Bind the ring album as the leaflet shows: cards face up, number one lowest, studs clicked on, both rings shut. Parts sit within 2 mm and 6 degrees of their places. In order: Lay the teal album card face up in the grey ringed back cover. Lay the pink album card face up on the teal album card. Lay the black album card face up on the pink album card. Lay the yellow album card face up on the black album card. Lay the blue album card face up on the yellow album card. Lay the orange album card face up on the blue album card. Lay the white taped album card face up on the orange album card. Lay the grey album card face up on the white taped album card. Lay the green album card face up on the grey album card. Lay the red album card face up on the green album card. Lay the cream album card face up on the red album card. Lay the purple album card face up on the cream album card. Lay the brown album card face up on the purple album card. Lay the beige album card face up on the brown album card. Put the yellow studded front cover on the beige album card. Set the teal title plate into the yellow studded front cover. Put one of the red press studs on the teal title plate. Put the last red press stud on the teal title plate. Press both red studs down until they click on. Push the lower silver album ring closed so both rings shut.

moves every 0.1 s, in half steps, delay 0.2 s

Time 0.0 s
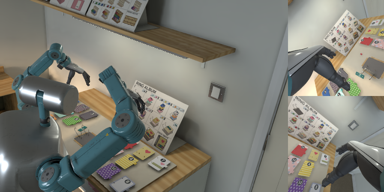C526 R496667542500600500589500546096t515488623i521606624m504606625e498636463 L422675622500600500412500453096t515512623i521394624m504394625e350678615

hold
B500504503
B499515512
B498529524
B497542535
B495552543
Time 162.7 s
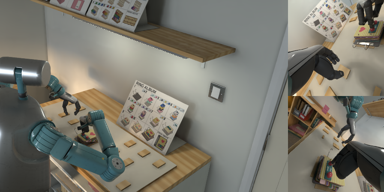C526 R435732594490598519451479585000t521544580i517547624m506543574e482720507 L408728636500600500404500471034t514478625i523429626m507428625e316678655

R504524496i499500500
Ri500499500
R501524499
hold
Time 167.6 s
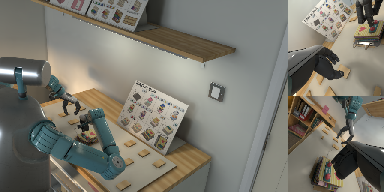C526 R435730594489598518452479585000t521544580i518548625m506543574e482719508 L408728636500600500404500471034t514478625i523429626m507428625e316678655

R503516497
R503520497i499500500
R503522497
R504524496
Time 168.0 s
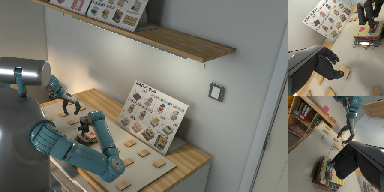C526 R435732594489598519452478585000t521544580i518548625m506543574e482720506 L408728636500600500404500471034t514478625i523429626m507428625e316678655

hold
hold
R501524499
Ri500498499
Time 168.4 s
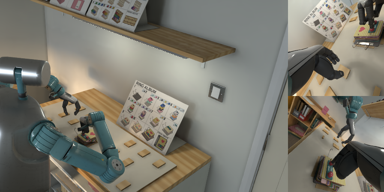C526 R435732594489597520452477584000t521544580i517549625m506543574e481720505 L408728636500600500404500471034t514478625i523429626m507428625e316679655

R501524501i500498499
R504524501
R507524499i500499500
R507524496i500501500
R504522496i500499500
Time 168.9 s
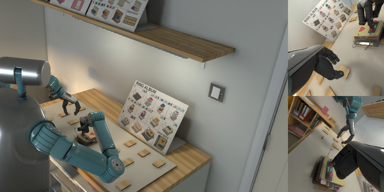C526 R435732594489597520452477584000t521544580i517548624m506543574e481720506 L408728636500600500404500471034t514478625i523429626m507428625e316679655

R501512499i500497499
R501500501
R500484503
R499470501i500497499
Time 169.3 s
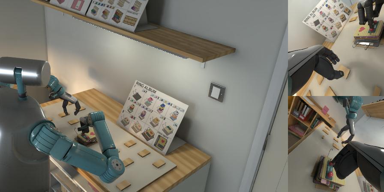C526 R435732594489597520452477585000t521544580i517549625m506543574e482720506 L408728636500600500404500471034t514478625i523429626m507428625e316679655

R497474500i500499500
R500490500i500501500
hold
hold
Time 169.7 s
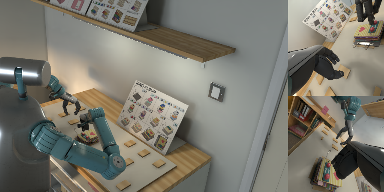C526 R435728594489598518452479585000t521544580i517546624m506543574e482718509 L408728636500600500404500471034t514478625i523429626m507428625e316678655

Rt500501500i500502501
R509506503i500502501
R523516508
R526524508499502499500i499502501
R514526506
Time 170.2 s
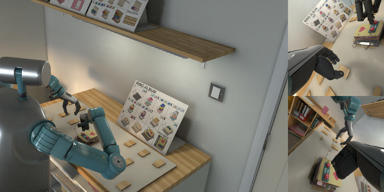C526 R435728594489598518452479585000t521544580i518546624m506543574e483718508 L408728636500600500404500471034t514478625i523429626m507428625e316678655

R504524501500500500500
R500516500
R499510499
R493504499
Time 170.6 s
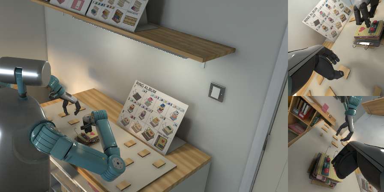C526 R439733596490598518452479585000t521544580i517547624m506543574e482719507 L408728636500600500404500471034t514478625i523429626m507428625e316678655

R493502499
R496500499
R500498500
R507496501
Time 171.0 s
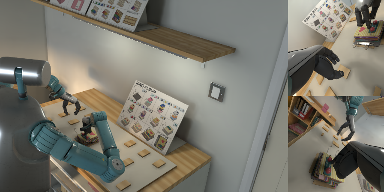C526 R438734595490598518452479585000t521544580i517547624m506543574e482720506 L408728636500600500404500471034t514478625i523429626m507428625e316678655

R507486501
R504470501
R500468500
R500482500
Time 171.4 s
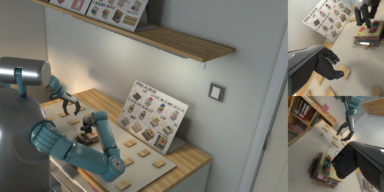C526 R439733595490598518452479585000t521544580i517547624m506543574e482719506 L408728636500600500404500471034t514478625i523429626m507428625e316679655

hold
hold
hold
R508480491494500497500 L507496487500486500500e521490504
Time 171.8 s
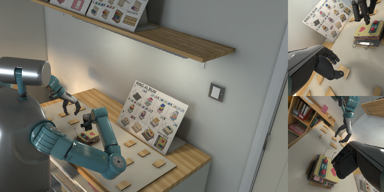C526 R439729595490598518452479585000t521544580i517547624m506543574e483718508 L408728636500600500404500471034t514478625i523429626m507428625e316679655

R520462480491500494500 L517492472500472500500
R541462459491500494500 L525492457501464499500
R560476439490500496500 L529496450501462499500
R570482429489500494500 L531508449500464500500
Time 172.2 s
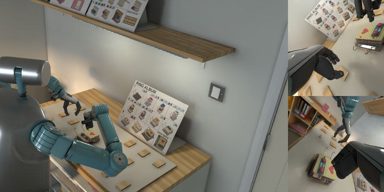C526 R442724592492599515451484586000t521544580i517547624m506543574e485714508 L410727633500600500409500459034t514478625i523429626m507428625e321677656

R568482427489500494500 L529520453500464500500
R569484430489500494500 L522538463500464500500
R569484430489500494500 L517548474500464500500
R559486440489498494500 L511546483500464500500e565528485
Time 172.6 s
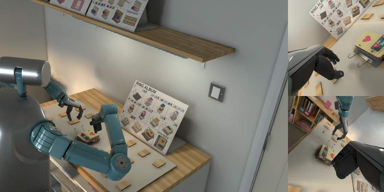C526 R456720578496600507451492587000t521544580i517547624m506543574e489707495 L416730622500600500423500436034t514478625i523429626m507428625e340678657

R546490453490498496500 L507534487501466501500e556520485
R525494474494500497500 L513514484501478501500e549508487
L521498479500492500500
R501500499 L521484479
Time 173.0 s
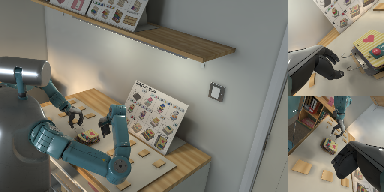C526 R467717566499600501450499587000t521544580i517547624m506543574e490702484 L419738619500600500441500419034t514478625i523429626m507428625e355684654

L520478480
L520478480i500500499
L521480479e534476485
L521484479e534466485
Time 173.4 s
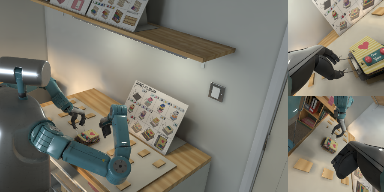C526 R468717565500600500451500587000t521544580i517547624m506543574e490701483 L423735615500600500442500419034t514478625i523429626m507428625e362683652

L521486479t501500500e531472486
L518490481e525480486
L515494484e521482487
L510498490e515482490
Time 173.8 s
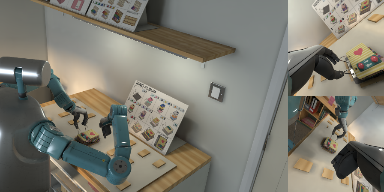C526 R468717565500600500451500587000t521544580i517547624m506543574e490701483 L427731610500600500442500419034t515478625i523429625m507428625e369678649

L504498496e507482496
L492482509e489478503
L483466517
L486472514
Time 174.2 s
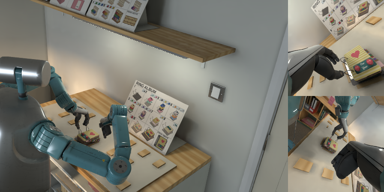C526 R468717565500600500451500587000t521544580i517547624m506543574e490701483 L429731608500600500442500419034t515478625i523429625m507428625e372674647

hold
hold
R500500500 L500500500
hold
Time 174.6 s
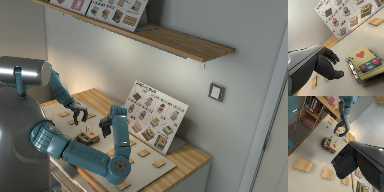C526 R468717565500600500451500587000t521544580i517547624m506543574e490701482 L427726611500600500442500419034t515478625i523429625m507428625e369671649

hold
L485492513500512500500t500503500i500498500m500498500
L468482527500524500500t500508500i500492500m500492500
L451472542500528500500t500513500i500487500m500487500
L444468546500530500500t500517500i500483500m500483500
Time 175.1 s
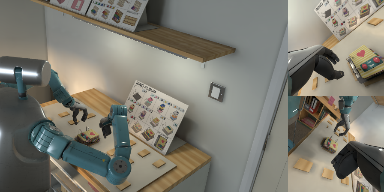C526 R468717565500600500451500587000t521544580i517547624m506543574e490701482 L425725612500600500437500422037t515479625i523427625m507427625e366671650

L443468547500530500500t500516500i500484500m500485500
L443468547500530500500
L448472542500530500500e377494503
L461478532499528501500i500499500
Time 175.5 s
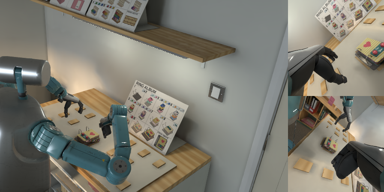C526 R468717565500600500451500587000t521544580i517547624m506543574e490701482 L413719622500600500422500437074t515497625i524408625m507409626e343669656

L479488519499518501500
hold
hold
hold
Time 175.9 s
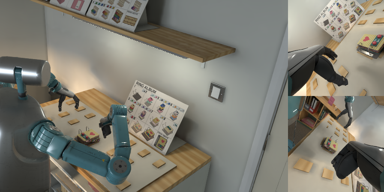C526 R468717565500600500451500587000t521544580i517547624m506543574e490701482 L406715628500600500413500451080t515501625i523406625m507406625e323669656

Rt500500502i499504501m500500501
Rt499499516i498518504m500501512
Rt497482537i500538504m499511532
Rt495454541i502546502m498540547
Rt496449526i504542497m498559537
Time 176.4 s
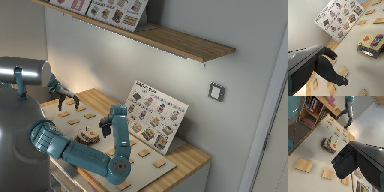C526 R468717565500600500451500587000t521544584i517551625m506543577e490701483 L407715628500600500413500451080t515501625i523406625m507406625e323669656

Ri504524497m499551518
Rt499481498i503515496m500524502
Rm501510499
hold
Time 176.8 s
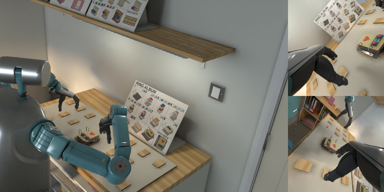C526 R468717565500600500451500587087t516496625i520599626m504596626e490701483 L407715628500600500413500451080t515501625i523406625m507406625e323669656

hold
Rm500501500
hold
hold
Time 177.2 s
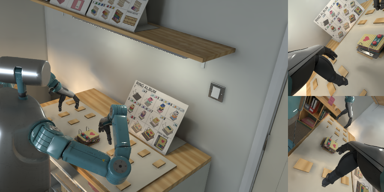C526 R468717565500600500451500587096t515488623i521606624m504606625e490701483 L407715628500600500413500451080t515501625i523406625m507406625e323669656

hold
hold
hold
hold
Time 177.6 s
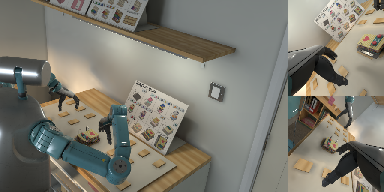C526 R468717565500600500451500587096t515488623i521606624m504606625e490701483 L407715628500600500413500451080t515501625i523406625m507406625e323669656

hold
hold
hold
hold
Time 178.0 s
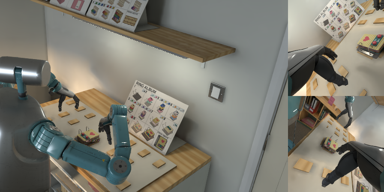C526 R468717565500600500451500587096t515488623i521606624m504606625e490701483 L407715628500600500413500451080t515501625i523406625m507406625e323669656

done
